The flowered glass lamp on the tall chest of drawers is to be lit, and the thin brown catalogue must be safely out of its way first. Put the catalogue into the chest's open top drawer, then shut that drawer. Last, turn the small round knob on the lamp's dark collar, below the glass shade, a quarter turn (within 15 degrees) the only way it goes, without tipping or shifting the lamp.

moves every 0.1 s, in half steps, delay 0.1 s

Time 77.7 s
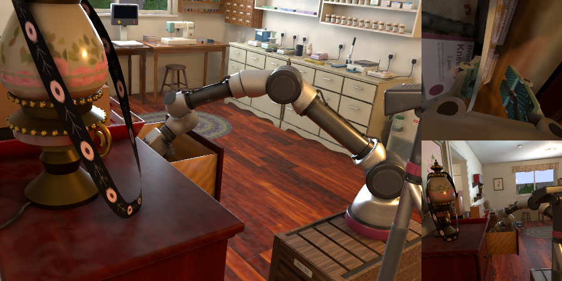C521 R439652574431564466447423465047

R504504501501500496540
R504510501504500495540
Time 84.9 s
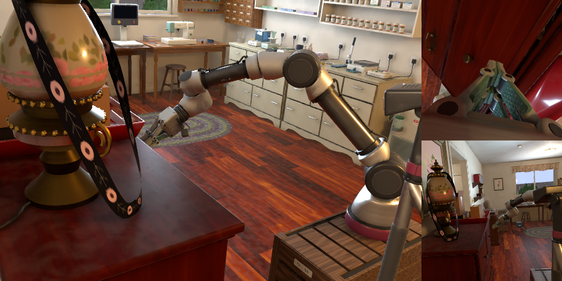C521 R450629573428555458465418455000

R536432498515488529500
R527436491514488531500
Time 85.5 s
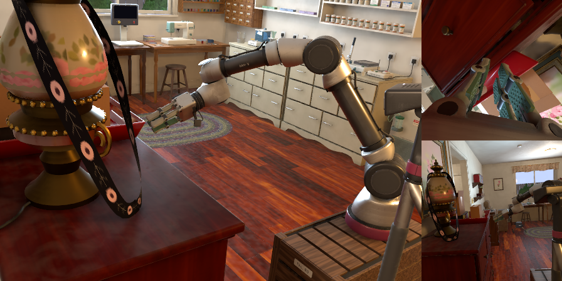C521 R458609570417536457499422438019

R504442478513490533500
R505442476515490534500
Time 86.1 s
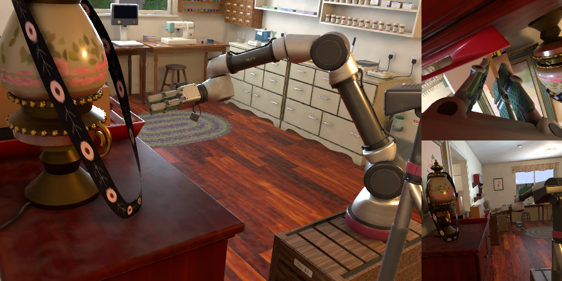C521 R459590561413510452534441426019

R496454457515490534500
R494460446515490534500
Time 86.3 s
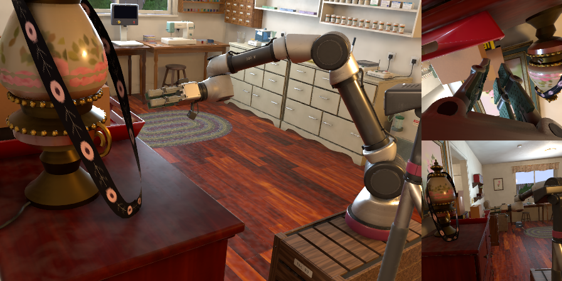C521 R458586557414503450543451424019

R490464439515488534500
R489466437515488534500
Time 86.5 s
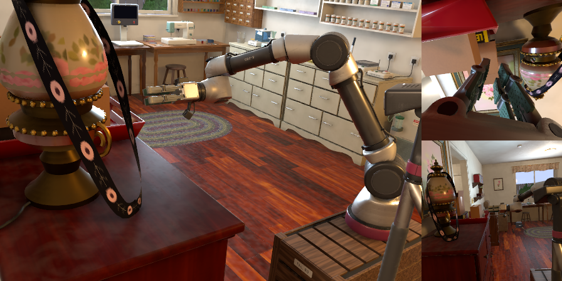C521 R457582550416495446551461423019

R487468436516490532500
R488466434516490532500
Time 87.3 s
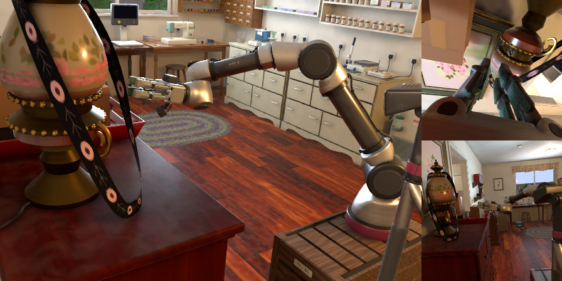C521 R451569523433474431570509429019

R489468437515490534500
R489470437516490532500
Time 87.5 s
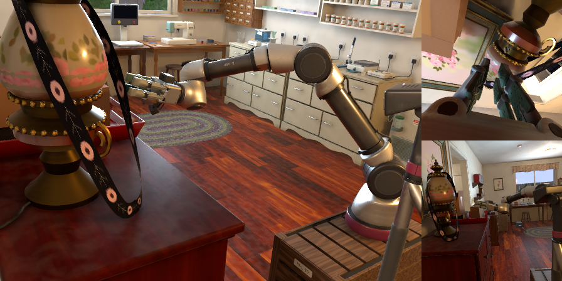C521 R449566516439470427570522432019

R486476440516490532500
R482482441516488532500
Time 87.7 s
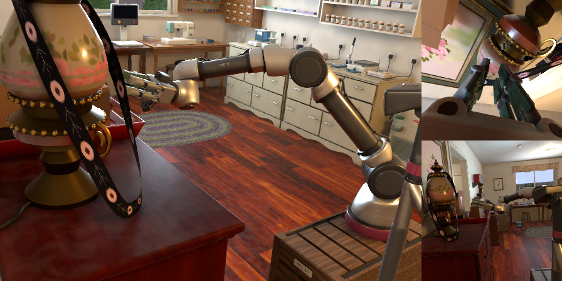C521 R447563509446468423570534437019

R475492443514488531500
R472498446514490531500
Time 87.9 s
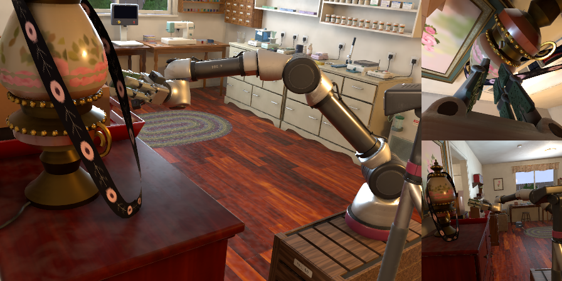C521 R444562503453467418568546442019

R473500451514492531500
R476500454515492529500
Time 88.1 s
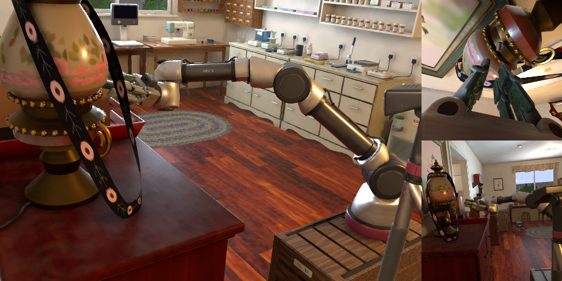C521 R441563497460466415564557448019

R481500465510494522500
R490498476506496514500
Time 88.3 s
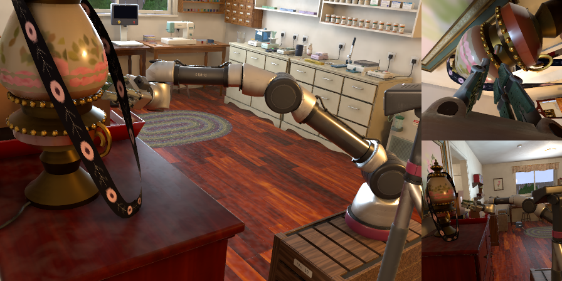C521 R438563493465467412560564452019

R499496489
hold
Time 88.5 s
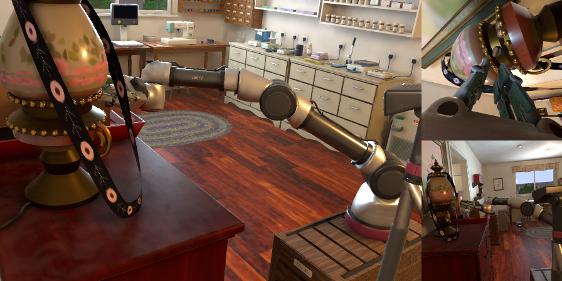C521 R438563492467467412558567453019

hold
R497496495
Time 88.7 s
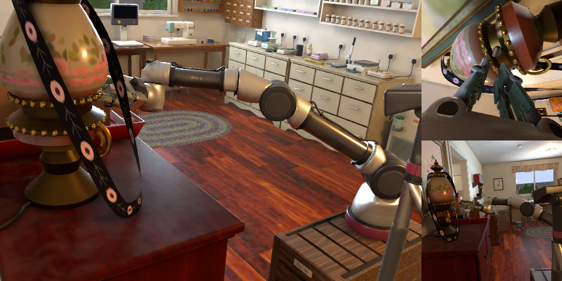C521 R438563492467467412558567453019

R493494488
R485490479500502500500
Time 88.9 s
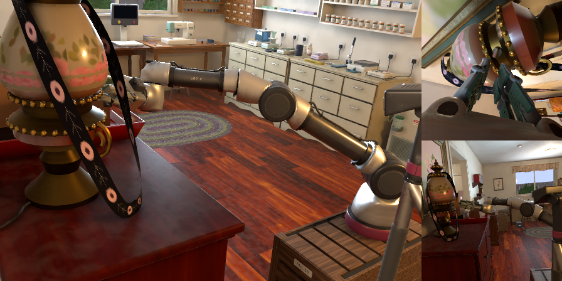C521 R436563491467467412558566453019

R481488472
R484490470
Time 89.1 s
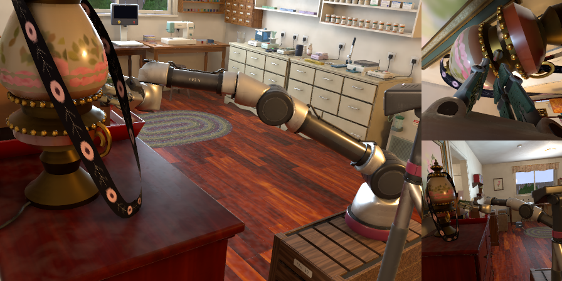C521 R434562488466467412558567453019

R489492474
R493492479
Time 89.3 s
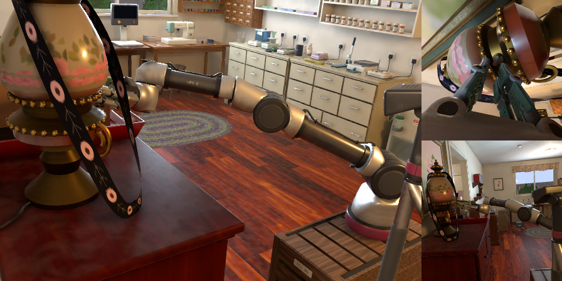C521 R432561485466467412558567453019

R497494480
R500494485
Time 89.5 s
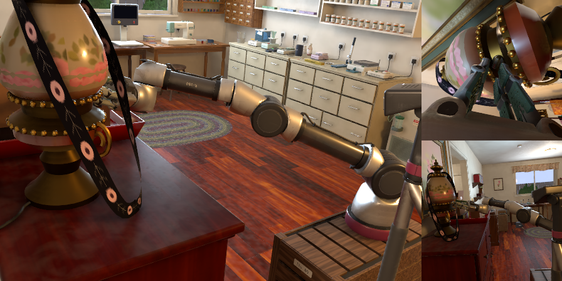C521 R432561483466467412558567453019

R501494490
hold
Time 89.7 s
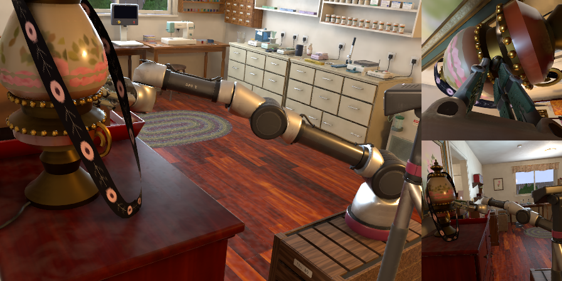C521 R431561482466467412558566453019

R504496499
hold
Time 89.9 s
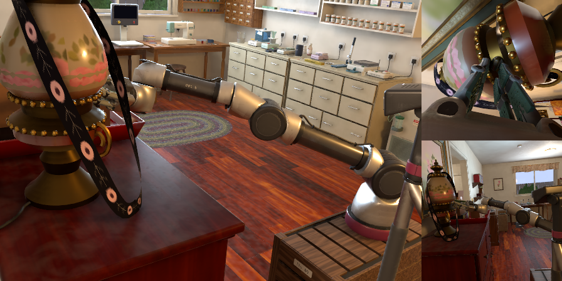C521 R431561482466467412558566453019

R504496499499502502481
hold
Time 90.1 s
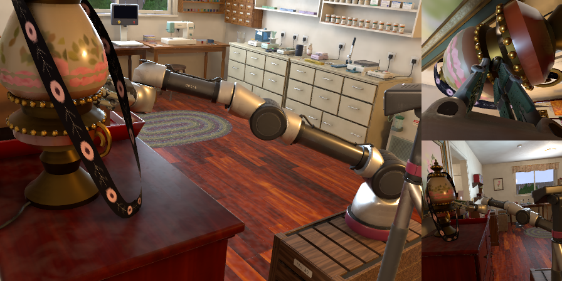C521 R431561482466467412557567452019

R504496499500500500500
hold
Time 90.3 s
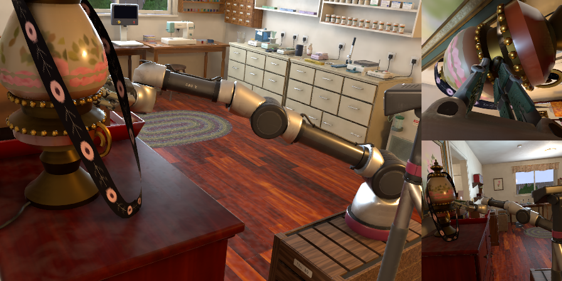C521 R431561482465467412557567452013

R504496499
hold
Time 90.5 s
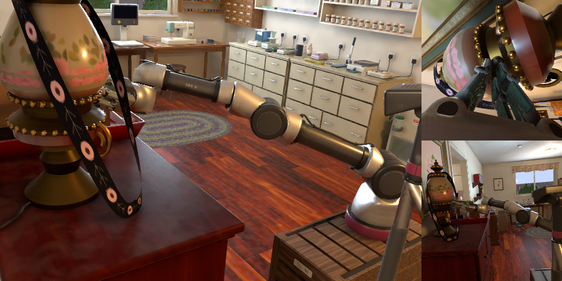C521 R431561482466467412558566453011

R504494499498500499500
R502494501497498495500
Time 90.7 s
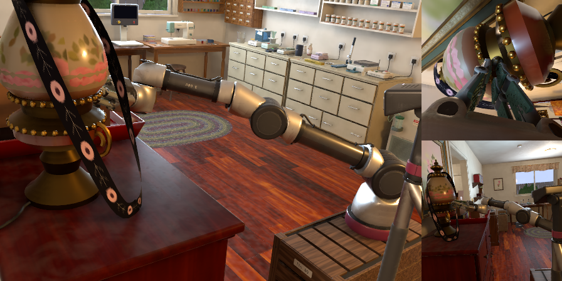C521 R431561482466467412558566453011

R502494501494496486500
R499492502490496478500
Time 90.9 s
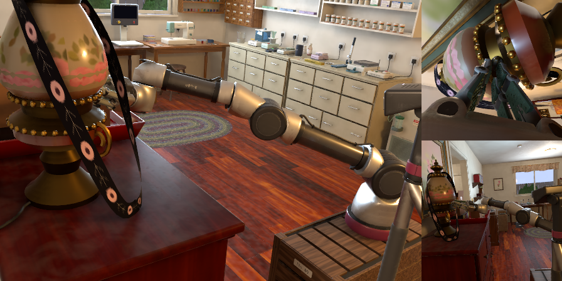C521 R431561482466468412562562453011

R499492502487494471500
R499492504486494469500
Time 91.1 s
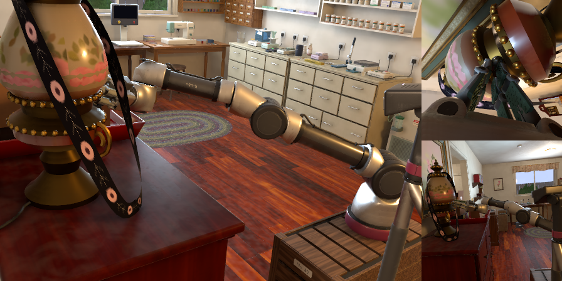C521 R431561482464468412570553452011

R497492503486494469500
R497492503487492467500
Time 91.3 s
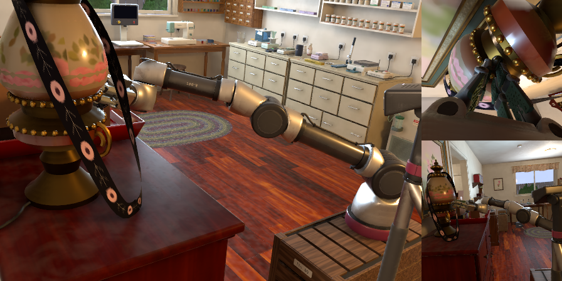C521 R430560483463468413577542452011

R497492503487492467500
R497492503486494469500
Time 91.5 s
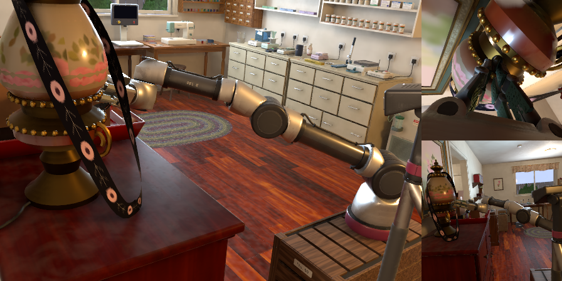C521 R430560483462469413583530454011

R495494503484496468500
R495494503484496468500
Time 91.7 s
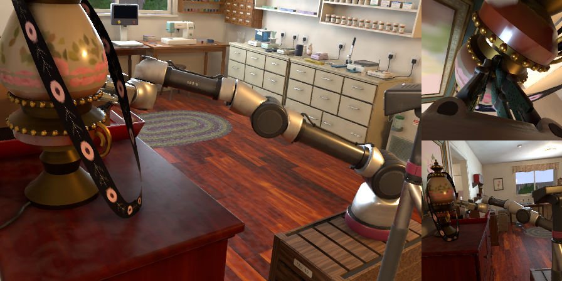C521 R429560483461469413587517454010

R495494503486494469500
R495494503486494469500
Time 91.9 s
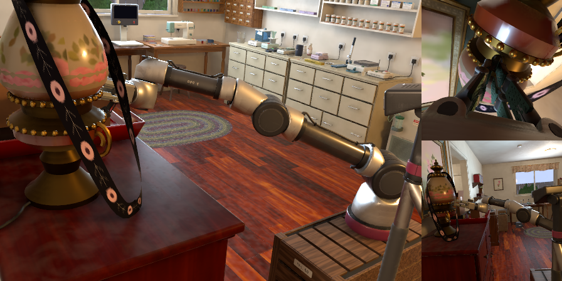C521 R429560484460470414590504457010

R495494503487496467500
R495496503487496467500
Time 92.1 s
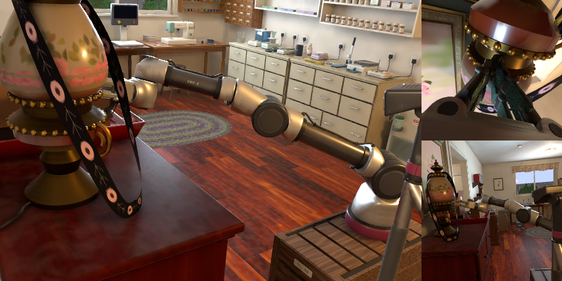C521 R428560484458471414591490459010

R495496503486494469500
R495496503484494468500
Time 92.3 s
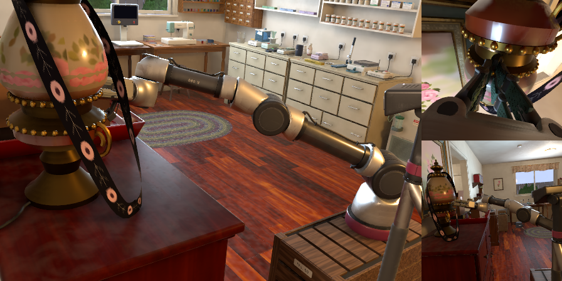C521 R427560484457472414590477463010

R495498503484496468500
R496498501486496469500
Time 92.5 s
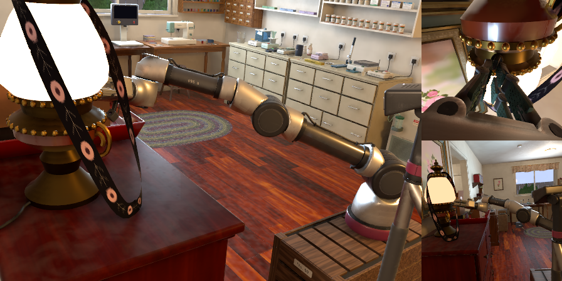C521 R427560484456472415587464467010

R496498501486496469500
R496498501484496468500
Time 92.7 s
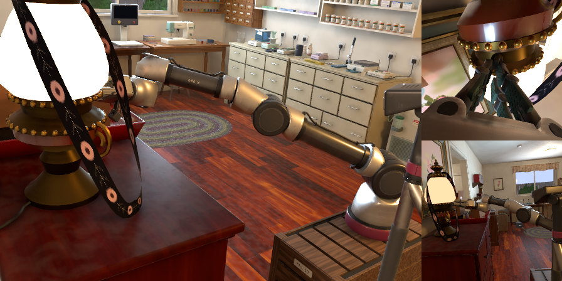C521 R426560485455473415583452471009

R496500501484496470500
R496500501485496471500
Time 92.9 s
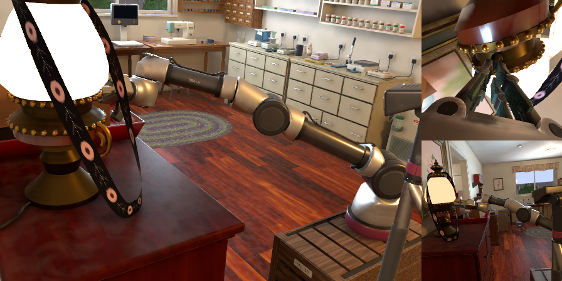C521 R426560485454473415577441476009

R496500501488496476500
R498498501492498483500
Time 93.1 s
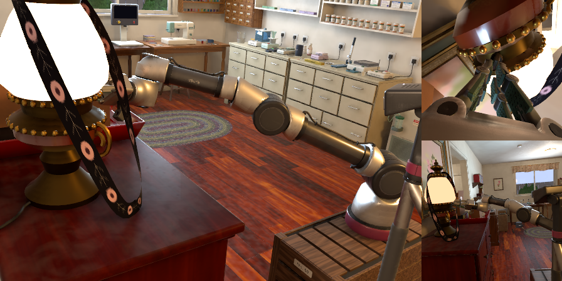C521 R425561485453474416572433481009

R498498499495500490500
hold
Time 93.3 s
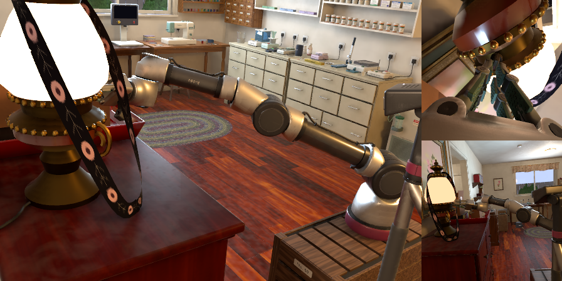C521 R425561485453474416569429483009

hold
R500496500499502502511
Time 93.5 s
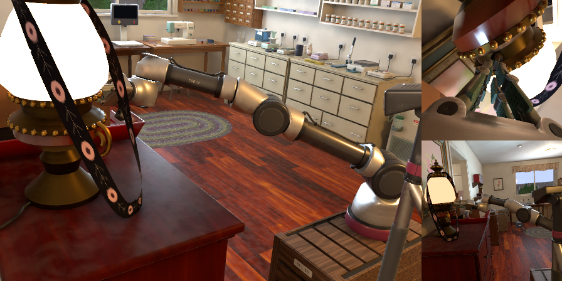C521 R425561485453474416568429483009

hold
hold
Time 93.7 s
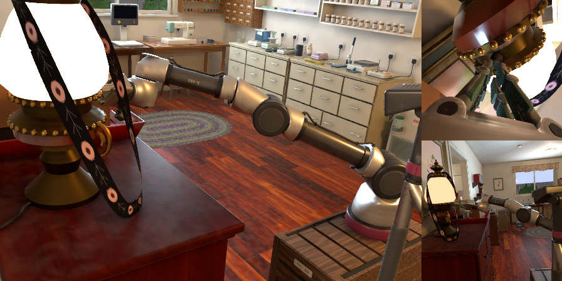C521 R425561485453474416569429484009

hold
hold
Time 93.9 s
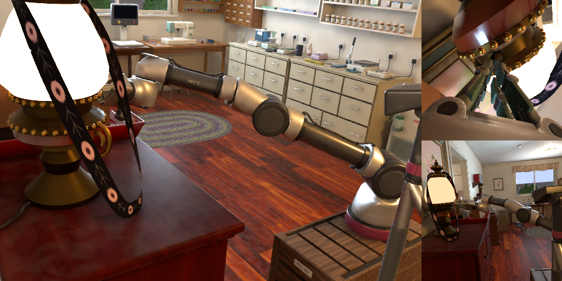C521 R425561485453474416569429484010

hold
hold
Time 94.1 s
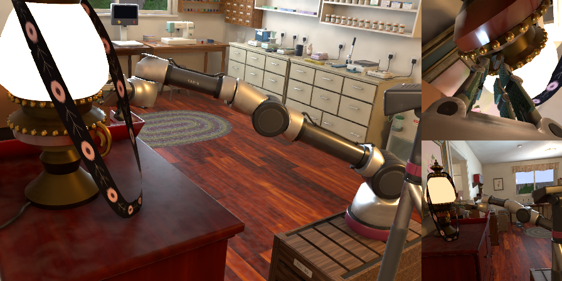C521 R424561485452474416569429483020

R507496504
R511498513
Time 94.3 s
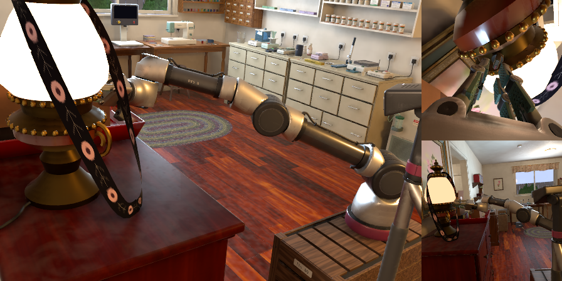C521 R425561485452474416569429483020

R517498528
R524498540
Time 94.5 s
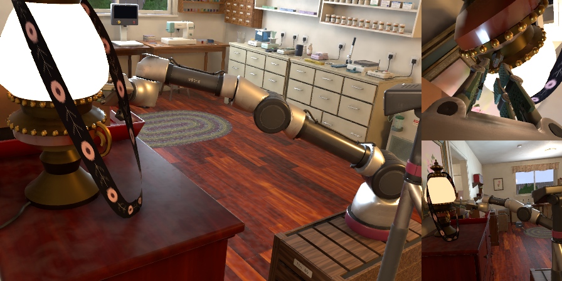C521 R426561488452473416569429483020

R535492552502498499500
R548488559502496499540
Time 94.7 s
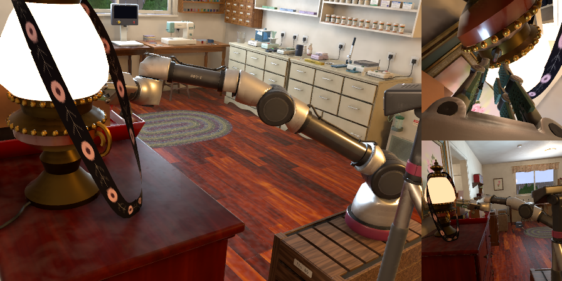C521 R429561494452474416569429483020

R560482567502496501540
R568480567502494501540
